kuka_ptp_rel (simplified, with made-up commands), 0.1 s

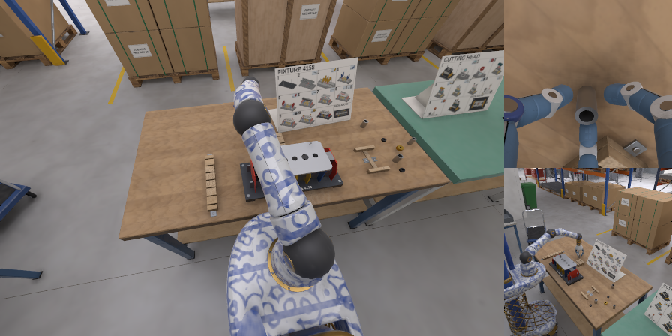R joints -17 63 -32 59 30 65 64, 669 21 31, 0 -1 -100, 22 -98 1, 34, tips 0 -24 147, 22 12 147, -22 13 146. Torso joints 522. Base. Camera 10 138 714, 54 -10 -83, -18 -98 0

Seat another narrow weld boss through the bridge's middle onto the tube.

GRIP(26.1)
SET_thumb({thumb_x 0.0, thumb_y 1.6, thumb_z 0.0})
SET_index({index_x -1.1, index_y -0.4, index_z 0.0})
SET_middle({middle_x 1.1, middle_y -0.4, middle_z 0.0})
